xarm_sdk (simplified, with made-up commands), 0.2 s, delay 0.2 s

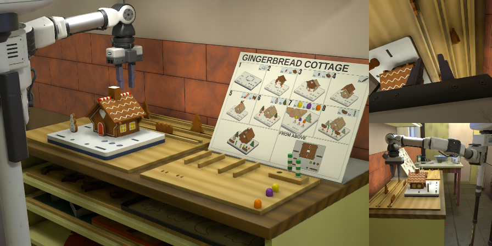R 842 139 996, -1 -1 -100, 96 -27 -1, 31. Base. Camera -602 -1051 1360, 80 54 -26, 55 -83 -2
arm.set_servo_cartesian([842.5, 139.0, 996.4, -179.7, 0.6, 74.2])
arm.set_gripper_position(243)
base.move(0.0, 0.0, 0.0)

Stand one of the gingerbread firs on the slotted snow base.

arm.set_servo_cartesian([916.6, 124.2, 969.4, -179.9, 0.0, 72.3])
